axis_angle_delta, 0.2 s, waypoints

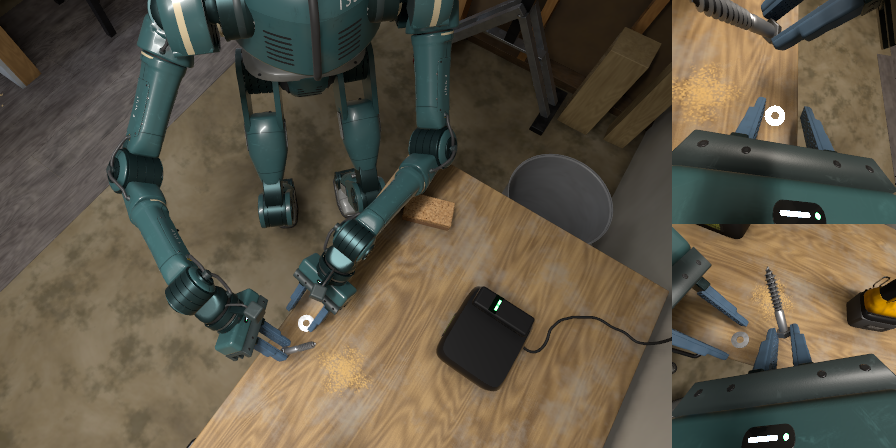R 621 -146 103, 45 58 -68, 89 -31 33, 18. L 557 -98 55, 40 -54 -74, -80 -60 0, 50. Camera 739 -71 954, -38 7 -92, 17 99 1

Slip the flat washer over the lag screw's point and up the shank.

right position: 0.0 0.0 0.0; gripper: 0.0
left position: 0.4 0.4 -1.4; rotation: 0.68 -0.23 0.69 0.7
